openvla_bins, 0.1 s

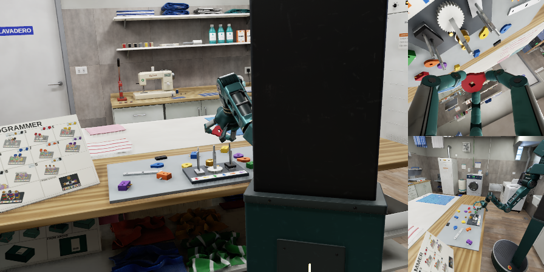R 51 -21 1343, -31 37 88, -63 -77 10, 43, tips 0 -30 152, 26 15 151, -26 15 152. Base. Camera 473, -5 -97 -23

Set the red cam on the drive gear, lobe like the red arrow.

127 130 125 125 114 95 49 128 128 128 128 128 128 128 128 128 128 128 128
